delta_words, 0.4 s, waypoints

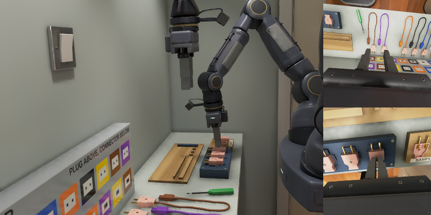R 186 352 1174, 11 99 2, 25 -5 97, 4. L 56 91 796, 1 100 0, -25 0 -97, 30. Base. Camera 417, -1 18 98, 100 5 0

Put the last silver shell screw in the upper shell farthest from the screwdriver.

R right 2 down 2 near 1 tipaway 1 tipleft 3 close 4 L away 1 tipaway 0 B500500500
